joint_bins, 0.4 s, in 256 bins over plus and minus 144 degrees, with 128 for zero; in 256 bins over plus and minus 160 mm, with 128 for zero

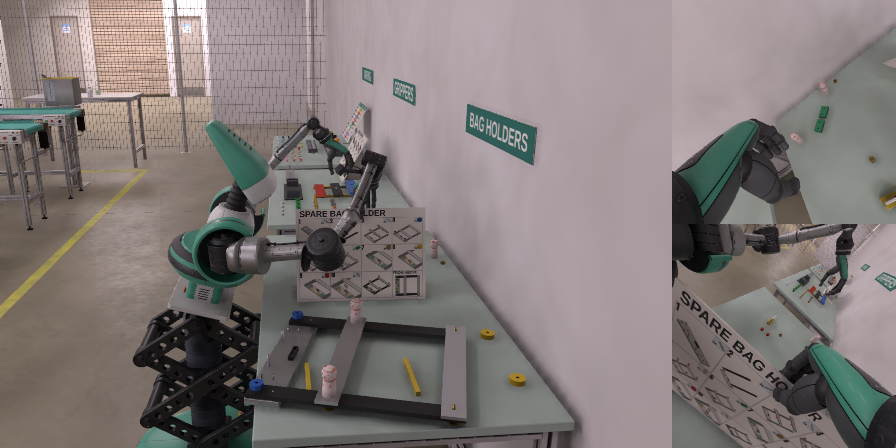R joints 110 22 -53 81 109 -97 -30, 500 -2 278, 1 0 -100, -13 99 0, 0, tips 16 38 124, 24 51 126, 4 50 123, -12 47 122, -27 50 109. L joints 140 83 -80 85 89 -98 1, 478 516 308, 0 1 -100, -100 0 0, 44, tips 15 -18 125, 21 -76 125, 4 -76 125, -13 -77 121, -28 -78 110. Torso joints 132. Base. Camera 271 -1842 821, 8 95 -30, 100 -8 0

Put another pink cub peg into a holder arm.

128 129 128 128 128 127 128 0 128 132 126 127 126 127 128 127 128 128 127 128 128 127 128 128 128 128 128 128 128 128 115 128 128 128 128 128 128 128 128 128 128 128 128 128 128 128 128 128 128 128
